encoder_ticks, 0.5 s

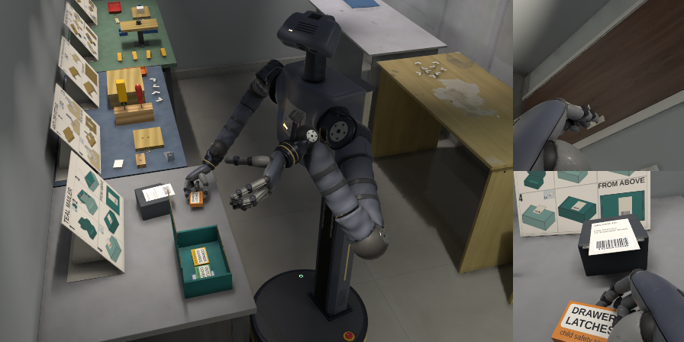R joints -32 54 -14 99 13 3 87, 365 -327 29, 27 65 -71, 93 -38 0, 30, tips 15 16 124, 15 77 125, 6 44 65, -9 41 58, -21 40 52. L joints 40 58 1 140 31 -96 141, 502 347 616, 93 -35 -9, -32 -92 22, 96, tips 15 12 123, 21 -106 124, 4 -106 125, -13 -107 122, -28 -104 102. Torso joints 831. Base. Camera 889 1215 1327, -37 -72 -59, -89 47 -1
1682,2667,1888,3171,2199,2082,3036,30,15,16,124,15,77,125,6,44,65,-9,41,58,-21,40,52,2501,2712,2057,3642,2395,954,3650,96,15,12,123,21,-106,124,4,-106,125,-13,-107,122,-28,-104,102,831,0,0,2048

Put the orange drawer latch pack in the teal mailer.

1813,2756,1739,3216,2242,2179,3113,15,17,35,120,17,60,122,6,45,62,-10,42,57,-22,42,50,2500,2712,2057,3642,2395,955,3650,96,15,12,123,21,-106,124,4,-106,125,-13,-107,122,-28,-104,102,831,0,0,2048
